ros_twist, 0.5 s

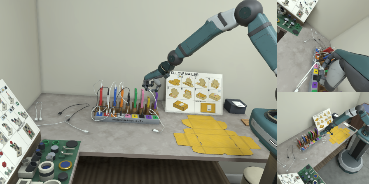R 520 -393 265, -9 -12 -99, 87 -49 -2, 0, tips 18 35 106, 19 54 108, 6 44 63. Base. Camera 695 742 707, -9 -93 -37, -99 6 10

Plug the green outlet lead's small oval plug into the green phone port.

twist: {linear: {x: -0.063, y: -0.022, z: 0.227}, angular: {x: 0.11, y: -0.01, z: -0.22}}
gripper: {position: 0.000}
thumb: {thumb_x: 0.000, thumb_y: 0.000, thumb_z: 0.000}
index: {index_x: 0.000, index_y: 0.000, index_z: 0.000}
middle: {middle_x: 0.000, middle_y: 0.000, middle_z: 0.000}
cmd_vel: {linear: {x: 0.000, y: 0.000}, angular: {z: 0.000}}
